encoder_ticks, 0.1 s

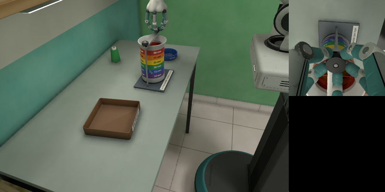R joints 19 33 86 0 61 -147, 626 -198 275, 0 0 -100, -62 79 0, 30, tips 0 -24 146, 22 -7 145, 13 18 146, -13 19 146, -22 -7 146. Torso joints 866. Camera 317 868 671, 29 -74 -61, -95 -32 -6
2268,2426,3026,2048,2739,371,30,0,-24,146,22,-7,145,13,18,146,-13,19,146,-22,-7,146,866

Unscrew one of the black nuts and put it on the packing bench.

2268,2427,3025,2048,2741,672,41,0,-30,146,28,-9,146,17,23,147,-18,24,146,-28,-10,146,866
